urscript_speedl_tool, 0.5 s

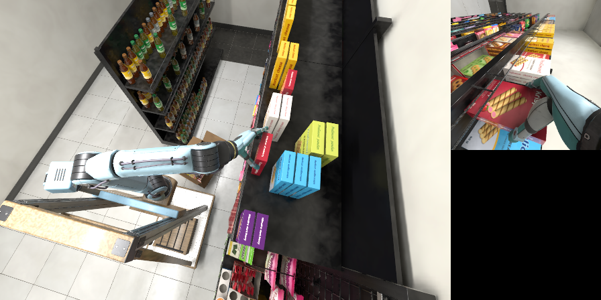R 120 628 266, 79 59 -18, 23 -1 97, 96, tips 16 -15 121, 21 104 125, 4 101 125, -13 101 122, -28 115 94. Camera 2352, -1 92 40, 100 1 0

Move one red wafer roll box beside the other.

speedl(in_tool([-0.083, 0.020, -0.126, 0.00, 0.00, 0.00]), a=5)
rq_move(23)
set_thumb([-0.004, 0.000, 0.001])
set_index([0.000, 0.000, 0.000])
set_middle([0.000, 0.000, 0.000])
set_ring([0.000, 0.000, 0.000])
set_little([0.000, 0.000, 0.000])
